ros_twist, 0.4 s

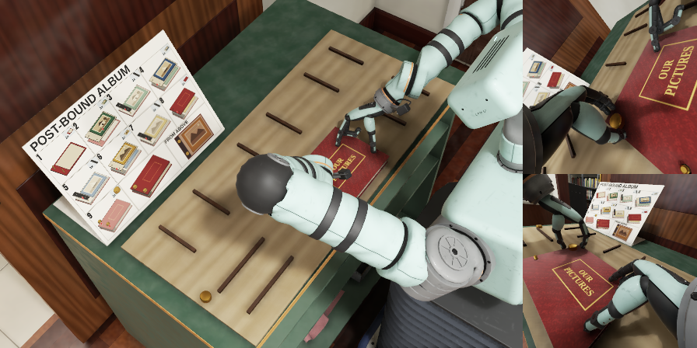R 413 -83 49, -19 54 -82, 94 34 1, 52, tips 13 -8 104, 13 77 107, 6 36 62. L 458 91 53, 1 -2 -100, -91 42 -2, 37, tips 13 -15 105, 20 -64 106, 6 -64 106. Base. Camera -5 711 1226, 38 -42 -82, -80 -60 -6

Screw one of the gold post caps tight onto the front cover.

right_twist: {linear: {x: 0.000, y: 0.000, z: 0.000}, angular: {x: 0.00, y: 0.00, z: 0.00}}
right_gripper: {position: 0.051}
right_thumb: {thumb_x: 0.000, thumb_y: 0.000, thumb_z: 0.000}
right_index: {index_x: 0.000, index_y: 0.003, index_z: -0.001}
right_middle: {middle_x: 0.000, middle_y: 0.000, middle_z: 0.000}
left_twist: {linear: {x: -0.002, y: 0.002, z: -0.004}, angular: {x: 0.01, y: 0.00, z: 0.53}}
left_gripper: {position: 0.037}
left_thumb: {thumb_x: 0.000, thumb_y: 0.000, thumb_z: 0.000}
left_index: {index_x: 0.000, index_y: 0.000, index_z: 0.000}
left_middle: {middle_x: 0.000, middle_y: 0.000, middle_z: 0.000}
cmd_vel: {linear: {x: 0.000, y: 0.000}, angular: {z: 0.000}}
